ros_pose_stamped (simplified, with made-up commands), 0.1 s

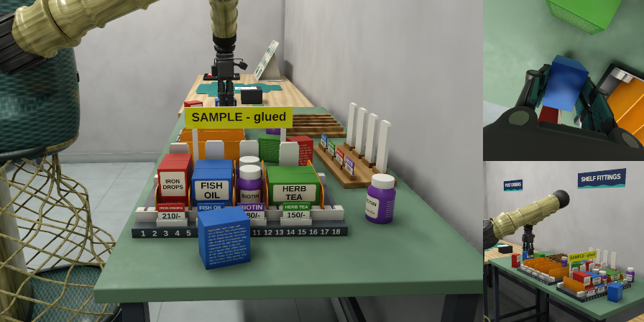R 693 1 98, 0 0 -100, -23 -97 0, 52. Base. Camera 222 -1395 384, 33 88 -33, 93 -36 -1
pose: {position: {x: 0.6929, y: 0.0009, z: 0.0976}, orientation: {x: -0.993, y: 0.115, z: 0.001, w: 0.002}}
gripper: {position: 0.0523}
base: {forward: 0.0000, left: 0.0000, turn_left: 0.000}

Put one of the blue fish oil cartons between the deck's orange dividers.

pose: {position: {x: 0.6891, y: -0.0042, z: 0.1369}, orientation: {x: -0.992, y: 0.128, z: 0.001, w: 0.003}}
gripper: {position: 0.0490}
base: {forward: 0.0000, left: 0.0001, turn_left: 0.000}
